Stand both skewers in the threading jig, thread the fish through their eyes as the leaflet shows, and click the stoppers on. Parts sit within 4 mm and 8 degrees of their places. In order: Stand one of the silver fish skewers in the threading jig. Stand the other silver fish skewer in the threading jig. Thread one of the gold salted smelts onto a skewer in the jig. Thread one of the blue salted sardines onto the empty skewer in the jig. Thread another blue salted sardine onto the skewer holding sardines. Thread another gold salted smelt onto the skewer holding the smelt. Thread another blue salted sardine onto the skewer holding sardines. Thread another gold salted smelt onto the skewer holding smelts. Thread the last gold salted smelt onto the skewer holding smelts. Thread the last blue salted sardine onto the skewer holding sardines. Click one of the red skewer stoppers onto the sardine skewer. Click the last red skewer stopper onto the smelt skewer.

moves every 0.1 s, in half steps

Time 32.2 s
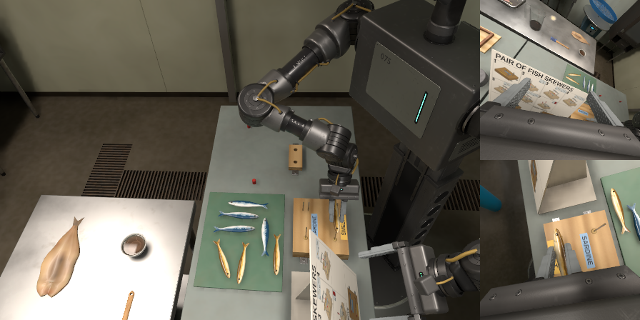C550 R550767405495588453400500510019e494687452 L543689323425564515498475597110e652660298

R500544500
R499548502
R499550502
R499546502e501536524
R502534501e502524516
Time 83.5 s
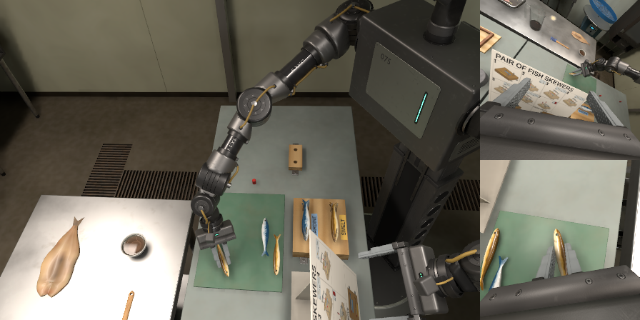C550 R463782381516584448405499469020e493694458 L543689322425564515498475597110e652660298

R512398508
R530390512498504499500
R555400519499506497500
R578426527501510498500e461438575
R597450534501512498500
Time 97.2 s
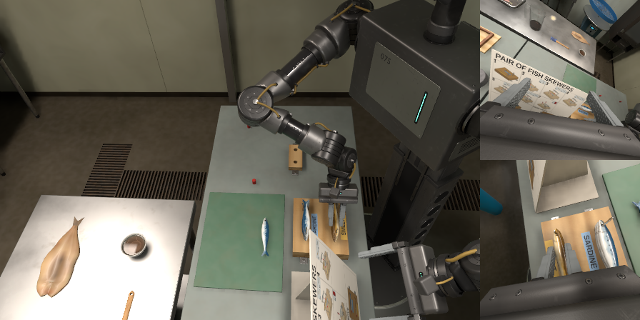C550 R550772405494585448401500511020e494690455 L543689323425564515498475597110e652660298

hold
hold
hold
R499490502
R496472502502504501500
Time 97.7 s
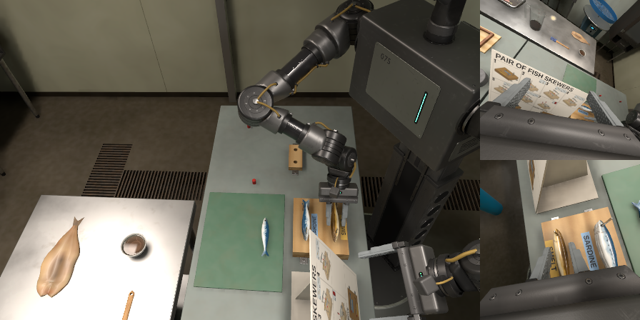C550 R550771405494585448401500511034e494690455 L543689323425564515498475597110e652660298

R487464509503518499511e518446450
R473470516506540499500
R459484523506558499500
R453496525506566499500e565444418
R450506525506568499500e563448429
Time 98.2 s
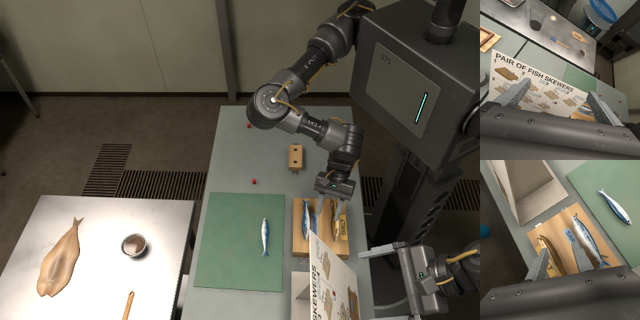C550 R543766409480587455409501542045e502677440 L543689322425564515498475597110e652661298

R449508524508570498500e551458447
R450510522507570497500e533474467
R450510518507570497500e526470474
R453510515505568496500e516478486
R456508512505568496500e502488497
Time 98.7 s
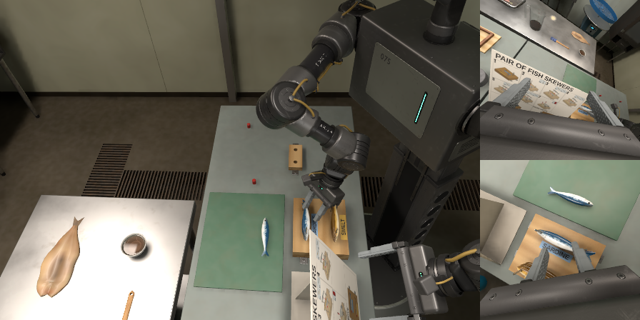C550 R530769414462590479453500588045e510669431 L543689323425564515498475597110e652661298

R457510511503568495500e490502508
R459510509502568494500e485502512
R458510506502566494500e479508518
R459508505500568493500e479502518
R459510505500568493500e485492512
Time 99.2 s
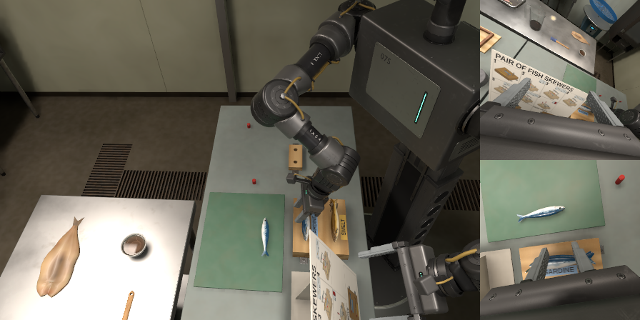C550 R520771416462592503509500600045e506670435 L543689323425564515498475597110e653660298

R461508501499566494500e490490508
R461508498499566494500e483498515
R463510498497566493500
R463510498497566493500
R462510497496568495500
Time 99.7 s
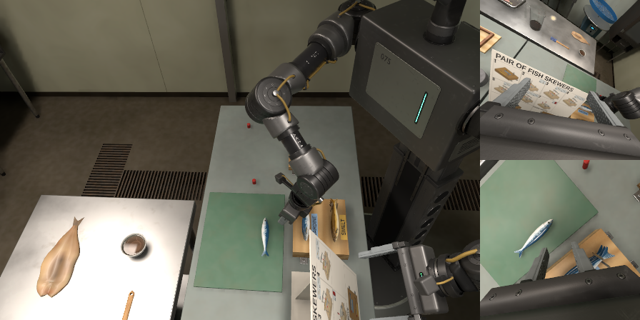C550 R512773415472594519556500583045e502670438 L543689322425564515498475597110e652661298

R463510495496568495500
R463510495495568497500e486508517
R464508493495566497500e491498511
R462508492494566498500e490502512
R462508492492566497500
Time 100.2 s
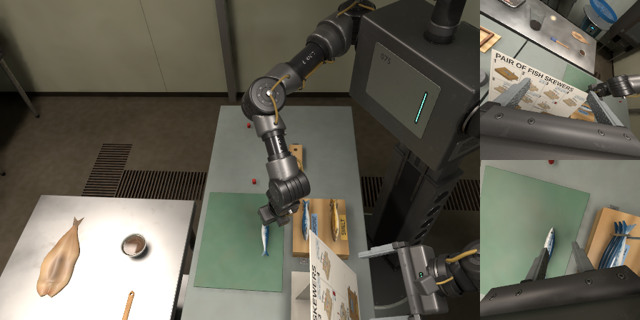C550 R502776414490596527594500533045e499673442 L543689322425564515498475597110e653660298

R462508492492566497500
R467508493494558498500
R475508494496544500500
R486504496497528501500
hold
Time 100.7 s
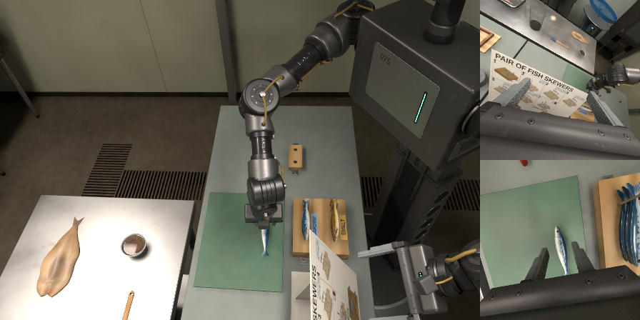C550 R495777412502597525600500495045e497677446 L543689323425564515498475597110e652661298

hold
hold
hold
hold
R498524499499500502500
R498546499
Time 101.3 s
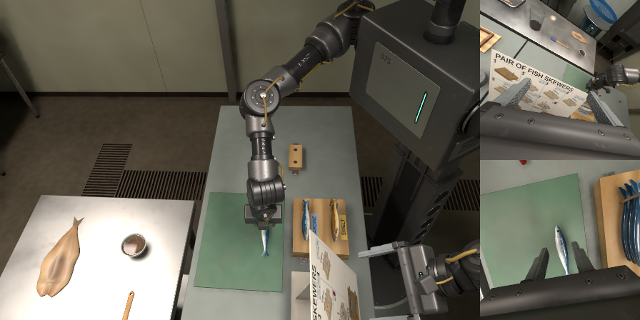C550 R495780412501597524600500495045e497678446 L543689323425564515498475597110e652660298

R500558500
R500548500
R500534500
R500516500
hold
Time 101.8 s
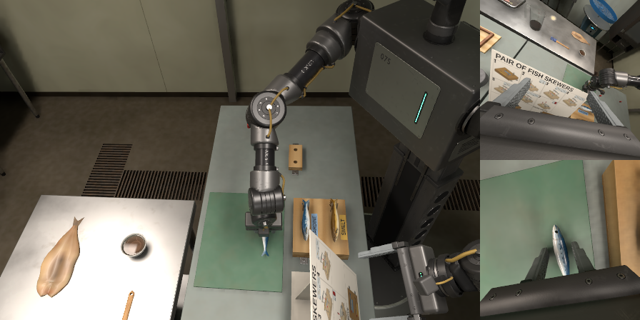C550 R495789412501597524600500495045e501686444 L543689323425564515498475597110e652661298

hold
R500500500498500499495
R500500500
hold
R500500500500500500495
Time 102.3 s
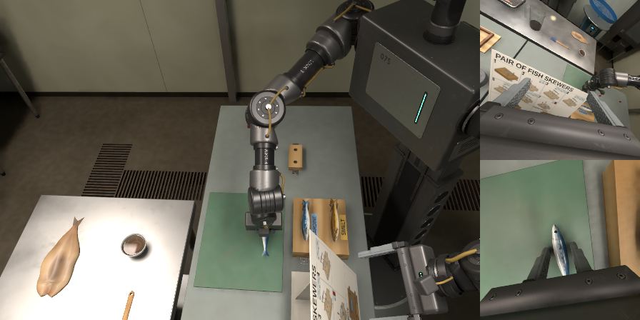C550 R495789412501597524600500495035e500686445 L543689323425564515498475597110e652661298

hold
R502500501500500500495
hold
R500500500500500500495
hold
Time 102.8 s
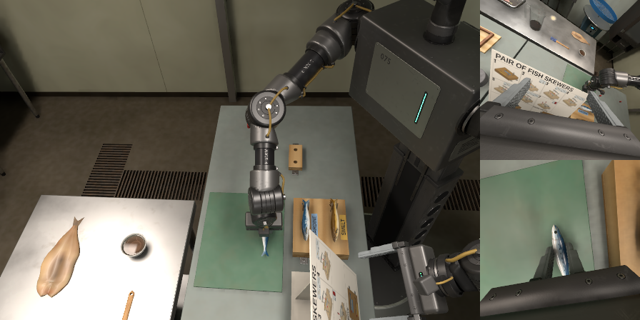C550 R495789412501597524600500495025e500686445 L543689323425564515498475597110e652661298

R500500500500500500495
hold
hold
R499500502500500500495
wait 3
R500478500
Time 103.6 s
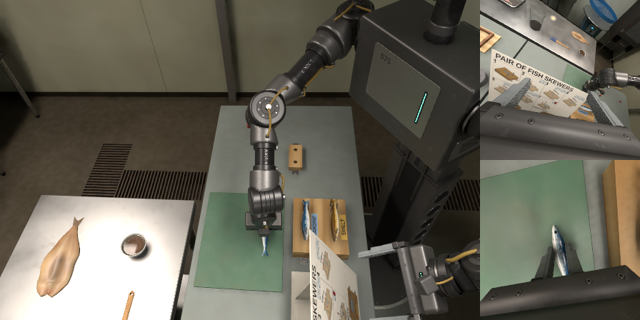C550 R495789412501597524600500495022e500686445 L543689323425564515498475597110e652661298

R502454501500496500500
R504424500500484500500e475434510
R511410502500468500500e476420504
R517414504502452501500
R520434506502440501500
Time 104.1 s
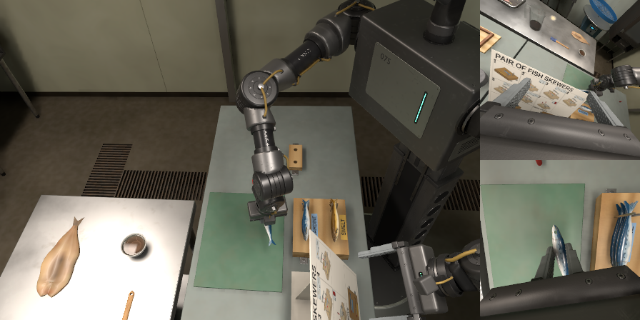C550 R498771412495597523598501519022e495672446 L543689323425564515498475597110e652660298

R523454505501432498500
R521466504501430498500
R522476502501430498500
R522482502500430500500
R522486502500432500500e506468494
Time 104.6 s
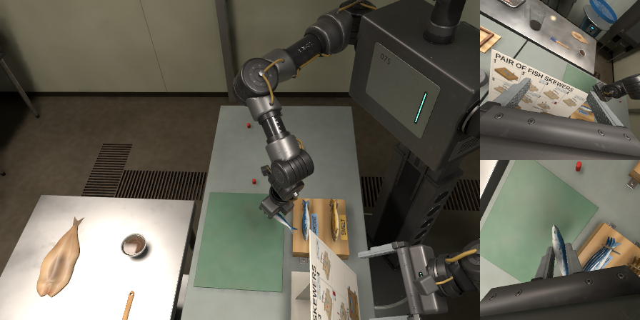C550 R503764413483597517571500571022e495662446 L543689323425564515498475597110e652661298

R524490504500432500500
R525492502500432500500
R525494502500432500500
R525496502500432500500
R525498502500430500500e499492502
